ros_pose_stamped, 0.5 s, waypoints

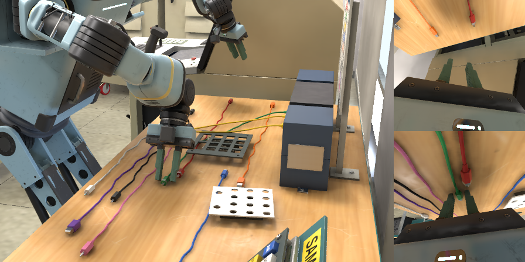R 401 -308 16, 1 -50 -87, 100 1 0, 26. L 447 414 177, 29 42 -86, -82 57 0, 32. Base. Camera 755 -1400 528, -23 92 -33, 97 25 0
right_pose: {position: {x: 0.4014, y: -0.3078, z: 0.0162}, orientation: {x: 0.680, y: 0.686, z: -0.182, w: 0.185}}
right_gripper: {position: 0.0255}
left_pose: {position: {x: 0.4470, y: 0.4140, z: 0.1767}, orientation: {x: -0.446, y: 0.855, z: 0.122, w: 0.234}}
left_gripper: {position: 0.0315}
base: {forward: 0.0000, left: 0.0000, turn_left: 0.000}

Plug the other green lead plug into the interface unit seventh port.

right_pose: {position: {x: 0.3950, y: -0.2968, z: 0.0304}, orientation: {x: 0.663, y: 0.702, z: -0.177, w: 0.189}}
right_gripper: {position: 0.0000}
left_pose: {position: {x: 0.4471, y: 0.4141, z: 0.1768}, orientation: {x: -0.446, y: 0.855, z: 0.122, w: 0.234}}
